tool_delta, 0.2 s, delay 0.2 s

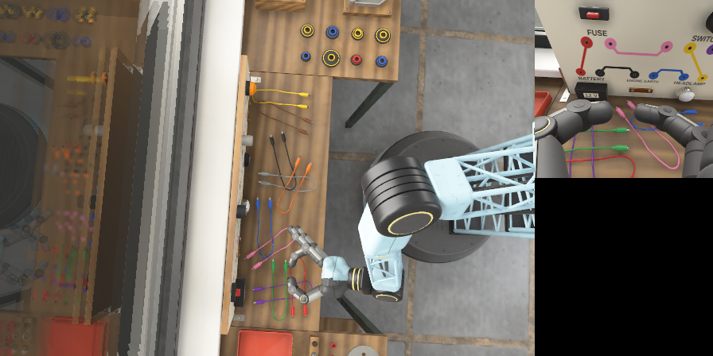R 71 1307 -157, -92 38 6, 6 0 100, 24, tips 0 -25 158, 30 122 159, 0 22 160, -30 122 159. Base. Camera 1467, 1 100 9, 100 -1 0

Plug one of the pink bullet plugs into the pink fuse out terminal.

R467500538504489493499t500500500i500503497m500500499r500503497 B500500500
